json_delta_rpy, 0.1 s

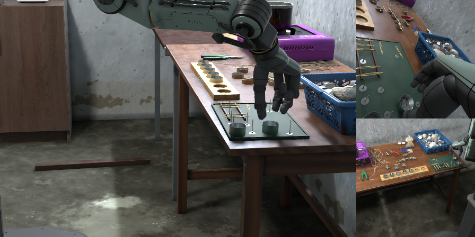R 617 -320 66, 0 0 -100, 82 57 0, 51, tips 19 21 149, 31 91 150, 8 91 150, -13 49 80. Camera 128 -1586 480, 19 93 -31, 98 -20 1

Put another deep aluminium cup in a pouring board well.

{"arm": {"position": {"x": -0.2, "y": 0.3, "z": -3.7}}}
